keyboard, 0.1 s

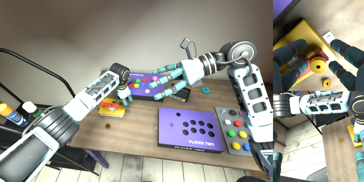R 66 301 283, -89 45 -4, 19 44 88, 112, tips 19 -66 131, 19 66 131, -19 66 131, -19 -66 131. L -74 597 414, 0 100 0, 68 0 -73, 32, tips 19 24 131, 19 -24 131, -19 -24 131, -19 24 131. Base. Head -7 50. Camera 681, 0 77 64, 100 0 0

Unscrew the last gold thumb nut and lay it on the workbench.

L> d1 s4 e12
